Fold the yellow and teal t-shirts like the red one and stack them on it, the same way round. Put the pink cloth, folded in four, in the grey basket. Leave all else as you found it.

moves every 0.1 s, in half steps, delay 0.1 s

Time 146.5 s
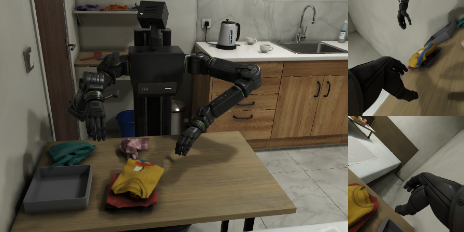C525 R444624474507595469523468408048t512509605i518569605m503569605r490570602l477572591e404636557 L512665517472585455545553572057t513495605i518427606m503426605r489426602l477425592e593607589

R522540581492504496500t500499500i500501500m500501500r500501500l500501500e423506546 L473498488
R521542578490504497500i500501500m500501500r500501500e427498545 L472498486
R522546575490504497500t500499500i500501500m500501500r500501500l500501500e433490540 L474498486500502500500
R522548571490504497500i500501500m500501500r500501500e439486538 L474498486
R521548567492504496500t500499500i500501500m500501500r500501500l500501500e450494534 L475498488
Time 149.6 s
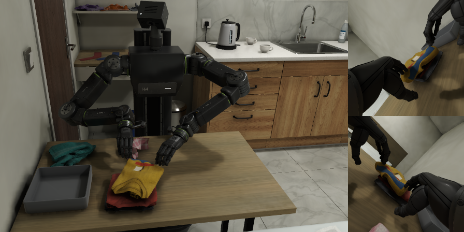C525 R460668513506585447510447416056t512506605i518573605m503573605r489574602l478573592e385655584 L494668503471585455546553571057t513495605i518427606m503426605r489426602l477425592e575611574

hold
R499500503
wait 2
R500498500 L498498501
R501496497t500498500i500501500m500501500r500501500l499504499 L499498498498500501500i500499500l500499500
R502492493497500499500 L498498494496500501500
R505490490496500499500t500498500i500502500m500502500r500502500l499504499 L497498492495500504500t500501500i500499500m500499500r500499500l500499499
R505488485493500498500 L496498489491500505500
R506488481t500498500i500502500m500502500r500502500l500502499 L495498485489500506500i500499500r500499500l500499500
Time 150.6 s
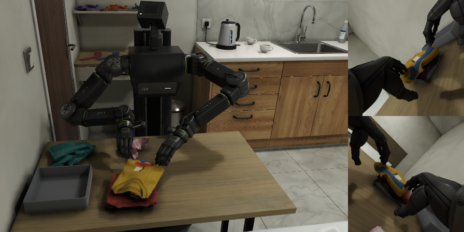C525 R460667512506584447510446416058t512504605i518574605m503574605r489575602l477576591e385655584 L493668502470584454546555570057t513495605i518426606m503426605r489426602l477424591e575612574

R508492474493500498500 L492498482488500508500m500499500
R509496471t500499500l500501500 L491502480488500508500t500501500i500499500m501500500e492536501
R510502467496500499500 L488506479t500496500i500502500m500501500e487534498
R508508463t500501500i500499500m500499500r500499500l500501500 L488510477493500505500t500499500i500501500m500501500r500501500l500501500e482532496
R508512463t501503500i500498500 L486514479t500497500m500501500e479532495
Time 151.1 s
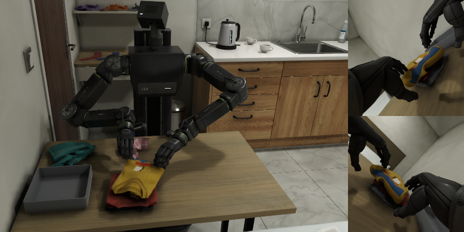C525 R461666507507582444509443418062t512502605i518576606m503576605r489577602l477577591e388656582 L492668498466579449543561566058t513496605i518425606m503425605r489425602l477423591e574619574

R508514468t500501500m500498500r500498500 L488514479494500502500t500492500i500504500m500504500r500506500l500505501e479530495
R507512477t500503500r500498500l500499500 L493510486t500500499i500499500m500501500r500503500l500503501e484526497
R504508486t501512500i499494500m500496500 L495506491496500501500t500493500i500504500m500503500r500505500l500505500e489518498
Rt500501500i500499500m500499500 Lt500504500i500499500m500499500r500498500l500498500
Rt500508500i500495500m500496500r500493500l499498500 Lt500503500
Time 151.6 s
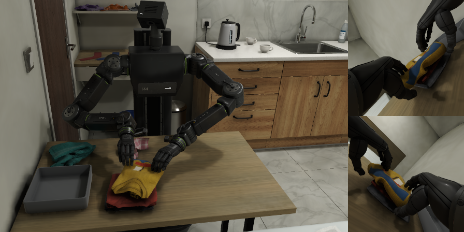C525 R463668501507582443509443418055t513507605i518573606m503574605r489574602l477574592e390656580 L489671494465577447543564564051t513491604i518427606m503428605r489429602l477428592e571624573

Rt500495500i500502500m500501500r500499500l499502499 Ll500499500
Rt500498500i500501500m500499500r500498500l499500499 Lt500500499i500502500m500502500r500501500
Ri500501500r500501500l500499500 Lt500495500i500501500m500502500r500505500l500505500
Rl500502499 Lt500499500r500502500l500500499
Li500501500l500499500
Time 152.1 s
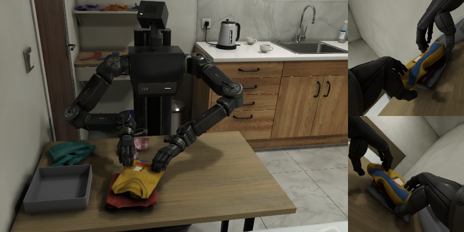C525 R463669501507582443509443419052t513508605i518572606m503572605r489571602l478570593e391656580 L489671494465577446543564564051t513492604i518428606m503429605r489429602l477428592e571624573

Rt500501500i500498500m500498500r500498500 Lt500499500m500502500r500501500l500499500
Rt500502500i500499500m500499500r500495500l499499499 Lt500497500i500500499m500501500r500504500l500504500
Rt501512499i500494500m500496500l499498499 Lt500490500i500503500m500502500
Rt500499500i500500499m500499500r500499500l499502499 Lt500499500i500500499m500501500r501500500l500501500
Rt500509499i500494500m500495500r500496500l499498498 Lt500502500i500502500r500498500l500498500
Rt499496500i500501500m500501500r500503500l499504499
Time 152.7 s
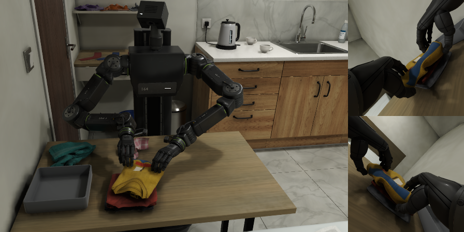C525 R463669501507582443509443419042t513514605i518568605m503569605r489567602l477568593e391656580 L489671494465577446543564564042t513485605i518430605m503431605r489433602l477431592e571624573

Rt500500499i500499500m500499500r501500500l500501499 Lt500501500i500503500m500502500r500501500l500501500
Rt500497500r500501500 Lt500496500i500502500m500501500r500505500l500505500
Rt500501500i500498500m500497500r500497500l500498500 Lt501489499i500504500m500502500
Rt500505500i500498500m500499500r500495500l500494500 Lt500499500i500501500m500501500r500503500l500502500
Rt500502500m500498500r500498500l500498500 Lt500492499i500506500m500504500r500504500l500504500
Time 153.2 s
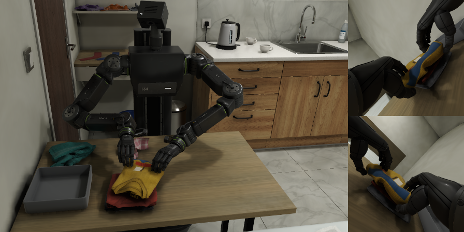C525 R463669501507582443509443419043t513512604i518567605m503567605r490567602l477569592e391656580 L489671494465577446543564564040t513485604i518433605m503432605r489435602l477434592e571624573

Rt500505500i500498500r500496500l500495500 Lt501486497i500510499m500507499r500504500l500504500
Rt501509499i500495500m500496500r500496500l500496500 Lt501482496i500511499m500507499r500504500l500504500
Rt501517497i500491499m500495499 Lt501486496i500510498m500507498r500504500l500504500
Rt502524493i500486497m500492498r500496500l500496500 Lt500495499i500506499m500505499r500505500l500505500
Ri500488497m500492498r500495500l500496500 Lt500501501i500503500m500503500r500506500l500506500
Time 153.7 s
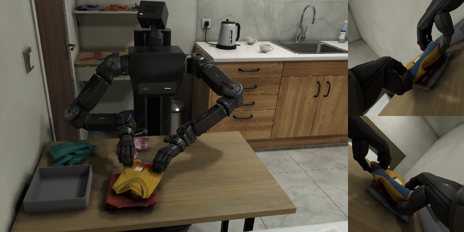C525 R463669501507582443509443419027t513522604i518561605m503563605r490561602l477562592e391656580 L489671494465577446543564564015t514469601i518443604m503440604r489440602l477439592e571624573

Rt501510497m500493499r500494500l500494500 Lt500504502
Rt500500501i500497500m500496500r500495500 Lr500503500l500503500
Rr500496500l500496500 Lt500500501m500502501r500502500l500502500
Rm500498500r500497500l500497500 Lt500496499i500504499m500503500r500502500l500502500
Rt500502499i499495499m500497500r500497500l500497500 Lt500493498i500505499m500503500r500502500l500502500
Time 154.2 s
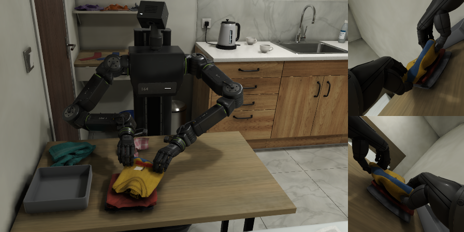C525 R463669501507582443509443419008t514534601i518553604m503555604r490553602l477555592e391656580 L489671494465577446543564564016t513472603i518444605m503444605r489447602l477445592e571624573

Rt500504499 Lt501486495i499510498m500505499r500502500l500502500
Rt500507498i500493499m500496500r500498500l500498500 Lt502484494i499511497m500505498r500502500
Rt502516493i500489496m500494498r500498500 Lt503480490i499514495m500507497r500502500l500502500
Rt502518491i500487495m500493497r500498500l500498500 Lt503480491i500515495m500507498r500503500l500502500
Rt502520489i499485494m500493497r500498500l500498500 Lt503480490i500516494m500507498
Rr500498500 Ll500502500
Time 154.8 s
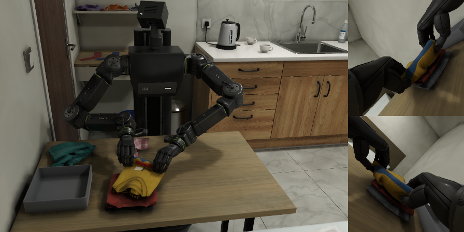C525 R463669501507582443509443419004t514536601i518552604m503552604r490550602l476551592e391656580 L489671494465577446542564564005t513464601i518446605m503448604r489450603l477449592e571624573

Rt502520489m501492497 Lt503480489i499518494m501508497r500503500l500502500
Ri500484494l500499500
Rt503521489r500498500 Lt503479489m501509497r500503499
Ri500483494l500499500 Li498519493l500501500
Rm500492497 Lm500509497r500503499l500502500
Rm500491497r500498499l501499500 Lt502478488m500509496
Rt502522488i498483493l501499500
Li499520492m500509496
Ri498482493l500499500 Lt503478488
hold
Rm500491496 Lm500510496r501503499
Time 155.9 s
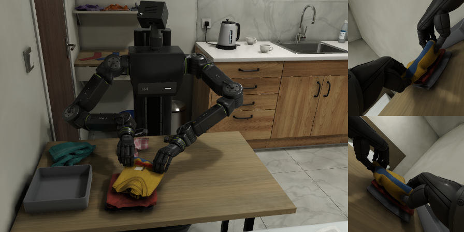C525 R463669501507582443509443419004t515536602i520552605m504552605r489547602l477548592e391656580 L489671494465577446542564564003t515464602i520447606m504449605r489452603l477453592e571624573

Rr500499500l500499500 Ll500501500
Rt501523488
hold
Rr500499500
Rm500490496
Ri496482493
Rt502524487r500499500
Rt502524487
Ri499481492r500499500l500499500
hold
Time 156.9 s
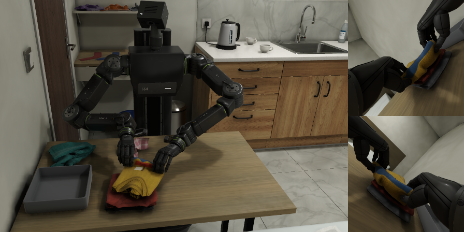C525 R463669501507582443509443419004t514536602i517552606m502551605r489546602l477547592e391656580 L489671494465577446542564564003t515464602i521447606m503449605r489453603l477454592e571624573

Rr500499500
Rt504524487
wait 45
R500496500 L501496502
R500492500 L500492500502500499500
R499486498 L497482499504500499500
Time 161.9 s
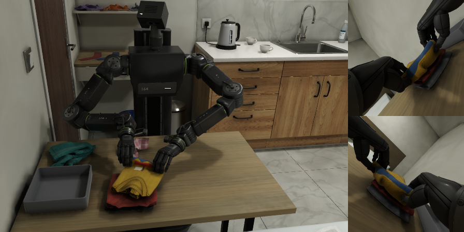C525 R463668500507582443509443419003t512536602i513552605m502551605r489545603l477546592e391656580 L489671494465577446542564564003t515464602i521447606m503449605r489453603l477454592e571624573

R497478497503500501500 L497472497505500496500
R495470493 L498460494507500495500
R494462489 L497452491508500493500
R493456486504500501500 L494444487512500492500
R492450482 L493440486514500491500
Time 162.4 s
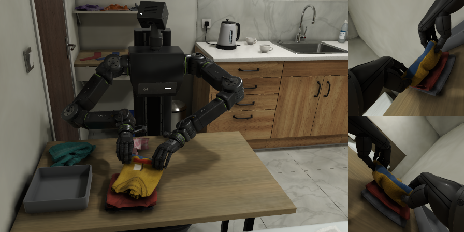C525 R462664499506583444510444418003t512536602i513552605m502551605r489545603l477546592e390655578 L489665492467580450544560567003t515464602i521447606m503449605r489453603l477454592e570617572

R489448481506498500500 L493438481512498492500
R488444477506496500500e495462472 L493438481511496494500
R488444472507494502500 L492438477509492495500t502477487
R487442469509492501500 L490440476509492495500e449414492
R488442464509492501500 L489442474509490495500
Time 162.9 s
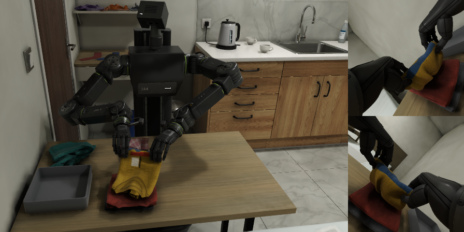C525 R460654494507585448512448416003t512536602i513552605m502550605r489545603l477546592e390649574 L487654488472585456545553572003t515464602i521448606m503449605r489453603l477454592e564600569

R487442462509492501500m502490496 L490444472509490495500
R487444462509492501500 L490444472507490495500e442436499
R489446462509490501500 L490446472507490495500t502476487e441442501
R488448460509488501500 L490448472507488495500e435448501
R489450457510488503500 L489450470509484495500e425446505
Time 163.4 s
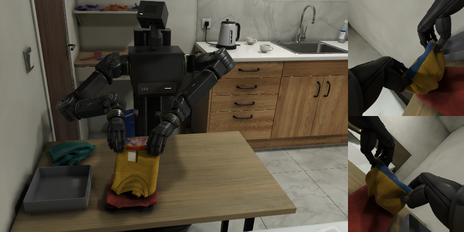C525 R457644487509588454518453413003t513536602i513551605m504550605r489545602l477546592e389641568 L485644483477588459542547578003t515464602i521448606m503449605r489453603l477454592e553585568

R489450455510486503500r500499500 L489452470509482495500e416448508
R488452453510486503500 L491452469509482495500e402448511
R490452453510486503500 L491452469509482495500e397454515
R492452452509486501500 L493448468507480495500e411470512
R494452451507484502500 L492448471506480498500e444494503
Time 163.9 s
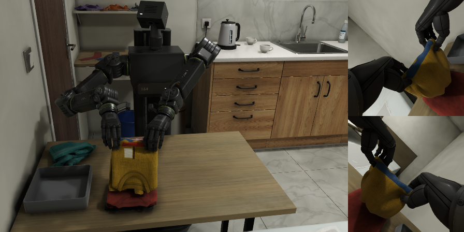C525 R455635477512592462527460412003t514535602i514551605m504550605r489544602l477546592e391633563 L483635476485592463535540585003t515464602i521448606m503449605r489453603l477454592e537575570

R494452453504482501500 L493450475504480499500m501510496e473512497
R498454456503480501500 L495456480504480501500e492522490
R499458460500482500500m500491496 L499462484504480499500e496526489
R499464466498484501500i503481493 L499466485502482499500r500503500l500501500e496524489
R499470473498486501500 L500472489500484500500e495522491
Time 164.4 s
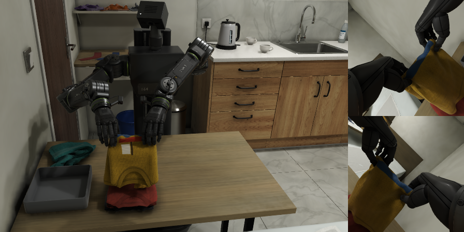C525 R454626468515593466537463415003t514535602i513551605m504550605r489544602l477546592e396625558 L482626471491593464523537590003t514464602i521448606m504449606r489453603l477454592e530575570

R500478481498490501500t503525486 L502480493
R502484487500492500500m500491496l500499500 L503486497498492501500
Ri501480492 L504490499
hold
Rm501491496
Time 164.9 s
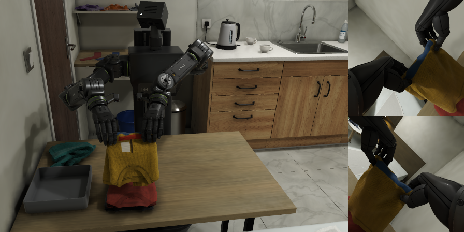C525 R454623464518593467543463418003t515535603i516551606m503549605r489544602l477545592e399622555 L482623469493593463517538591003t514465602i521448606m504449606r489454603l477455592e530577569

Rt502526486 L501498504
hold
Rr500499500
hold
Rm500490496l500499500
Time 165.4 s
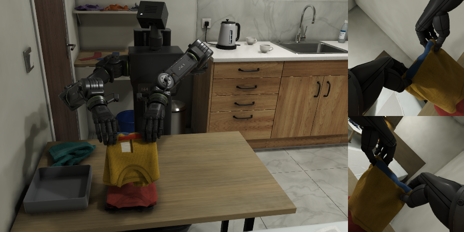C525 R454623464518593467543463418003t515535603i516551606m503549605r489543602l477545592e399622555 L482623469494593463517538591003t514465602i521448606m504449606r489454603l477455592e529577569

L502498506
R503498503 L505498507
Rt502527485
Ri501479491
hold
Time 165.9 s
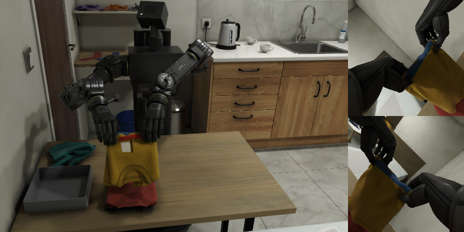C525 R454623464518593467543463418002t515535603i516551606m502549606r489543602l477544592e399622555 L482623469493593463517538591003t514465602i521448606m504449606r489454603l477455592e530576569

R501498504r500499500
hold
Li495519492
hold
hold
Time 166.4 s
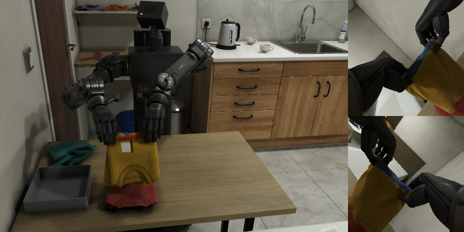C525 R454623465518593467543463418002t514535603i514551606m502548606r489542602l477544592e399622555 L482623469493593463517538591003t514464602i516448605m504450606r489454603l477455592e530576569

hold
Lr500501499
hold
hold
hold
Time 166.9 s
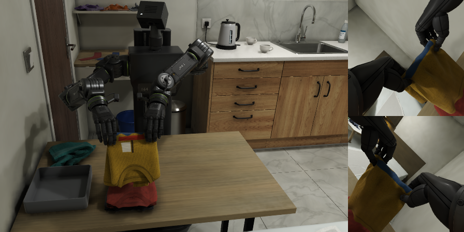C525 R454623464518593467543463418002t514535603i514551606m502548606r489542602l477544592e399622555 L482623469493593463517538591002t514464602i513448605m504450605r489455603l477455592e530576569

hold
hold
hold
hold
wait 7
B503500500
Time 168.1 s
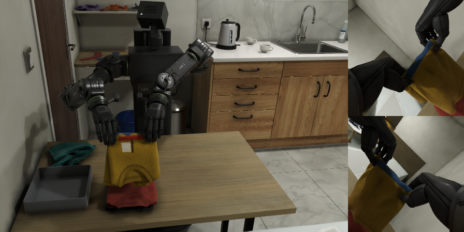C525 R454623465518593467543463418002t514535603i514551606m502548606r489542602l477544592e399622555 L482623469493593463517538591002t514464602i513448605m504450605r489455602l477455592e530576569

B513500500
B524500499
L503504497503500501500 B528500499
B524500500
L502496506 B513500500
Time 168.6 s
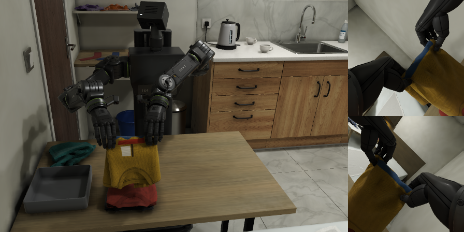C525 R455623456518593467543463418002t514536603i514551606m502548606r489542602l477544592e401622547 L483623461493593463517538591002t514464602i513448605m504450605r489455602l477455592e531577561

hold
hold
hold
hold
hold
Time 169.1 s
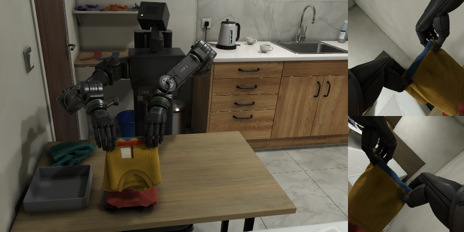C525 R455622455518593467543462418002t514536603i514551606m502548606r489542602l477544592e400622544 L483622459493593463517538591002t514464602i513448605m504450605r489455602l477455592e531576558

hold
hold
hold
hold
hold
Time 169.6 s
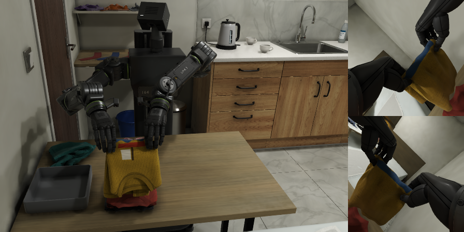C525 R455623454518593467543463418002t514536603i514551606m502548606r489542602l477544592e401622544 L484623458493593463517537591002t514464602i513448605m504450605r489455602l477455592e531577558

hold
hold
hold
hold
hold
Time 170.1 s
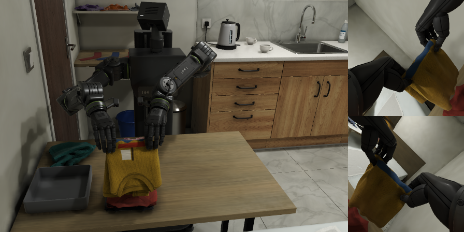C525 R455623453518593467543463418002t514536603i514551606m502548606r489542602l477544592e401622544 L484623458493593463517537591002t514464602i513448605m504450605r489455602l477455592e531577558

hold
hold
hold
hold
hold
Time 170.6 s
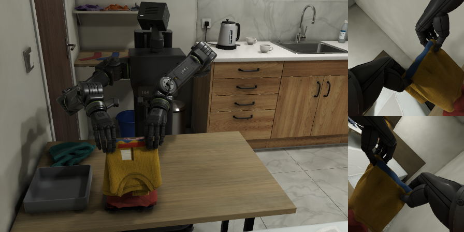C525 R455623453518593467543463418002t514536603i514551606m502548606r489542602l477544592e401622544 L484623458493593463517537591002t514464602i513448605m504450605r489455602l477455592e531577558

R503498501 L503498501498500501500
R501498497497500499500 L504498499496500501500
R503498490495500498500 L504498492494500502500e504520492
R504498486490500495500 L504500488490500501500e503524490
R503498478487500494500 L505500479486498503500e502532487
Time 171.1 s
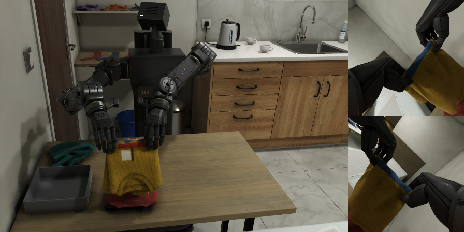C525 R455623453518592466543462418002t514536603i514551606m502548606r489542602l477544592e401622544 L484623457493592462517539591002t514464602i513448605m504450605r489455602l477455592e531577558

R503500473485500493500 L507500472482498502500
R504500469482500489500 L507500470478500503500
R504500469477500489500 L506500468476500504500e499542485
R504500469477502489500 L507500470474500505500e503546484
R505500471477502489500 L507502472475500507500
